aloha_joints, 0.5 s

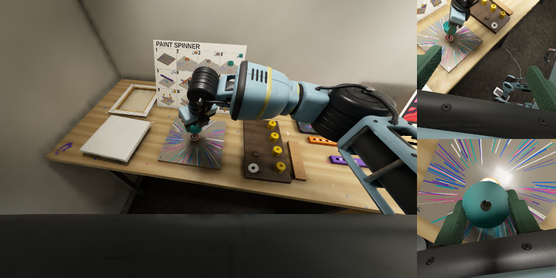R joints 106 11 -88 91 -110 78 49, 524 51 112, 28 19 -94, 53 -85 -1, 51. L joints 54 80 24 131 -44 82 -5, 284 267 425, 31 -75 -58, -92 -38 1, 110. Torso joints 449. Base. Head 0 53. Camera 163 0 505, 60 0 -80, 0 -100 0
[0.941, 1.398, 0.420, 2.285, -0.765, 1.437, -0.096, 1.00, 1.844, 0.188, -1.528, 1.580, -1.921, 1.357, 0.850, 0.46, 0.449, 0.000, 0.000, 0.000, 0.000, 0.924]

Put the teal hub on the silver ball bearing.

[0.940, 1.397, 0.421, 2.285, -0.766, 1.438, -0.096, 1.00, 1.823, 0.161, -1.539, 1.520, -1.939, 1.328, 0.823, 0.37, 0.449, 0.000, 0.000, 0.000, 0.000, 0.923]
